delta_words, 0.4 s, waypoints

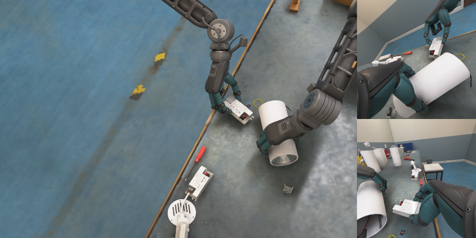R 65 1308 782, 46 79 -41, -68 1 -74, 34, tips 15 22 124, 23 72 126, 6 71 125, -10 43 56. L 195 1306 646, 12 99 1, 99 -12 9, 74, tips 16 -2 126, 20 -91 126, 4 -91 125, -13 -91 121. Base. Camera 1352, -7 87 49, 100 8 0

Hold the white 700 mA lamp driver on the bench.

R right 16 down 3 away 21 ccw 12 close 15t503530490i499483496m500485495r500499500 L left 3 down 1 near 1 tipaway 2 tipright 19 close 15t501466498i500521499m500511499r500505500 B500500500
